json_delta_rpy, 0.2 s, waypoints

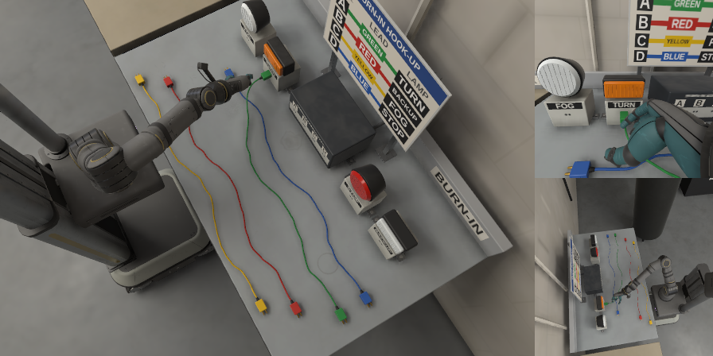R 532 39 89, 27 63 -73, 92 -39 -1, 24, tips 13 14 105, 13 65 105, 6 36 62. Base. Camera 262 -629 1255, 15 28 -95, 87 -49 0

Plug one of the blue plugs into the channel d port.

{"arm": {"position": {"x": -6.1, "y": 2.4, "z": -4.0}, "rotation": {"roll": 0.9, "pitch": -0.5, "yaw": 13.0}, "thumb": {"thumb_x": 0.2, "thumb_y": 0.0, "thumb_z": 0.1}, "index": {"index_x": 0.0, "index_y": -0.2, "index_z": 0.0}, "middle": {"middle_x": 0.0, "middle_y": 0.0, "middle_z": 0.1}}, "base": {"forward": -0.1, "left": 0.0, "turn_left": 0.0}}
